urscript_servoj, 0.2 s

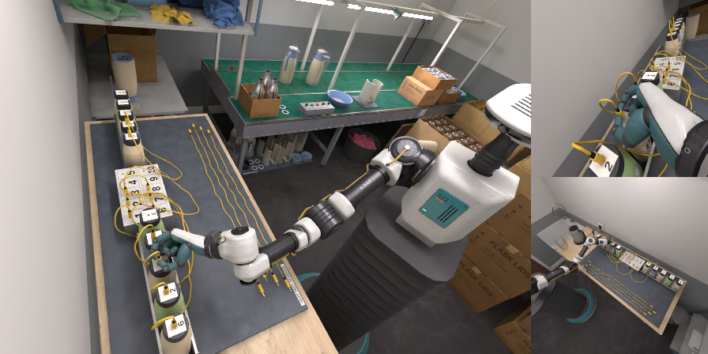R joints 52 9 46 -45 -53 124, 740 -431 212, 83 -11 -54, -11 -99 3, 0, tips 18 35 105, 21 55 107, 7 45 63, -10 42 56, -22 41 51. Torso joints 427. Base. Camera 876 -105 870, -61 -40 -68, -69 70 21
servoj([0.9137, 0.1494, 0.8013, -0.7924, -0.9223, 2.1699])
rq_move(255)
set_thumb([0.018, 0.035, 0.105])
set_index([0.021, 0.055, 0.107])
set_middle([0.007, 0.045, 0.063])
set_ring([-0.010, 0.042, 0.056])
set_little([-0.022, 0.041, 0.051])
set_torso([0.427])
set_base([0.000, 0.000, 0.0000])

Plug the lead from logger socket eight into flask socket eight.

servoj([0.9202, 0.1469, 0.7606, -0.8188, -0.9123, 2.1765])
set_thumb([0.020, 0.052, 0.096])
set_index([0.022, 0.039, 0.096])
set_ring([-0.011, 0.043, 0.056])
set_little([-0.021, 0.041, 0.052])
